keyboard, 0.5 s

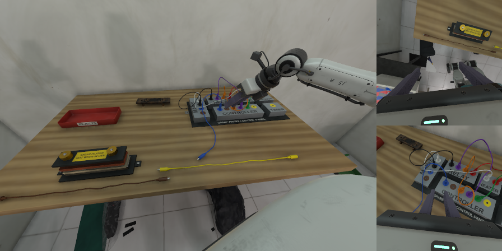R 188 325 507, -37 81 45, 87 13 48, 30. L -449 153 60, 0 100 0, 88 0 48, 128. Base. Head -29 42. Camera 439, 0 66 75, 100 0 0

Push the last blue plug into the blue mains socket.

R> a23 r9 s44 k18 e11
